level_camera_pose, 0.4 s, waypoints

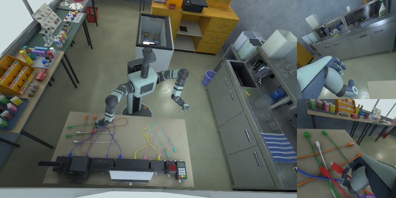R -354 1295 487, -26 88 -39, -55 20 81, 0, tips 14 31 91, 16 45 92, 6 38 53, -8 35 48. L 537 1202 683, 20 91 -37, -87 -1 -49, 22, tips 14 -15 91, 13 -63 92, 6 -36 63, -8 -34 55. Base. Camera 1336, 10 83 55, 99 -12 0
R412824372474588461445520581000t500500500i500500500m500500500r500500500 L634801421520591463413499451022t500500500i500500500m500500500r500500500 B500500500

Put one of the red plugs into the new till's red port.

R423811366468589468434503575000t501505498i501496498 Lr500500499
